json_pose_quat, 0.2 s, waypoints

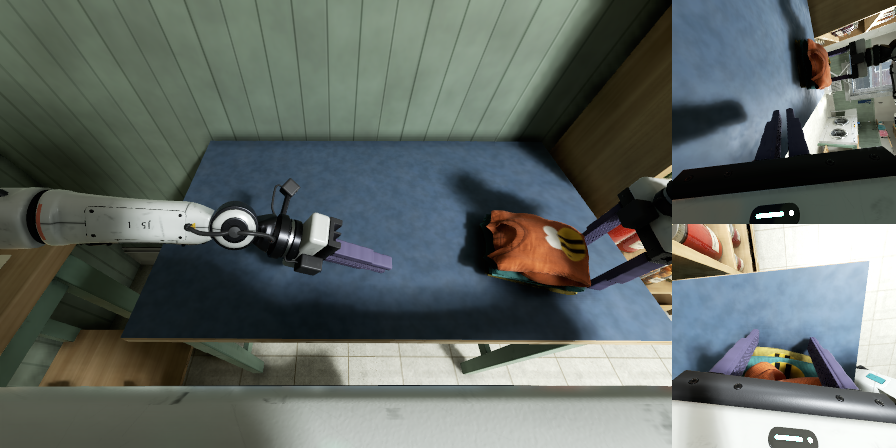R 377 -495 25, 0 0 -100, -97 24 0, 84. L 359 -83 53, -1 -88 -47, -15 -47 87, 10. Base. Head 0 54. Camera 143 0 480, 58 0 -81, 0 -100 0
{"right": {"position": [0.377, -0.495, 0.025], "rotation": [0.002, 0.616, -0.788, 0.000], "gripper": 0.084}, "left": {"position": [0.359, -0.083, 0.053], "rotation": [0.513, 0.856, -0.064, 0.035], "gripper": 0.010}, "base": [0.000, 0.000, 0.000], "head": [-0.002, 0.950]}

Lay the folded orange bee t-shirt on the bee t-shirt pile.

{"right": {"position": [0.377, -0.495, 0.022], "rotation": [0.001, 0.616, -0.788, 0.001]}, "left": {"position": [0.359, -0.084, 0.052], "rotation": [0.513, 0.855, -0.061, 0.036]}}
